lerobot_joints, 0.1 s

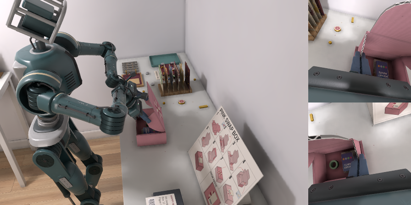R joints 81 30 -103 118 39 -81 97, 458 -76 157, 57 0 -82, -1 -100 0, 2. L joints 62 43 -96 126 5 -83 94, 461 128 154, 80 -1 -60, -1 -100 0, 2. Torso joints 468. Base. Camera 431 -1210 1027, 4 83 -56, 99 -9 -6
{"right_j1.pos": 80.6, "right_j2.pos": 30.2, "right_j3.pos": -103.0, "right_j4.pos": 118.2, "right_j5.pos": 38.9, "right_j6.pos": -81.2, "right_j7.pos": 97.3, "right_grip.pos": 2, "left_j1.pos": 61.6, "left_j2.pos": 42.7, "left_j3.pos": -95.8, "left_j4.pos": 126.4, "left_j5.pos": 4.6, "left_j6.pos": -82.8, "left_j7.pos": 93.6, "left_grip.pos": 2, "t1.pos": 467.6, "forward.pos": 0.0, "left.pos": 0.0, "turn_left.pos": 0.0}

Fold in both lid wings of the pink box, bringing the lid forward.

{"right_j1.pos": 76.7, "right_j2.pos": 28.5, "right_j3.pos": -106.9, "right_j4.pos": 121.0, "right_j5.pos": 24.7, "right_j6.pos": -85.7, "right_j7.pos": 106.7, "right_grip.pos": 1, "left_j1.pos": 57.0, "left_j2.pos": 40.3, "left_j3.pos": -100.5, "left_j4.pos": 125.1, "left_j5.pos": -10.3, "left_j6.pos": -87.0, "left_j7.pos": 101.4, "left_grip.pos": 0, "t1.pos": 467.1, "forward.pos": 0.0, "left.pos": 0.1, "turn_left.pos": 0.0}
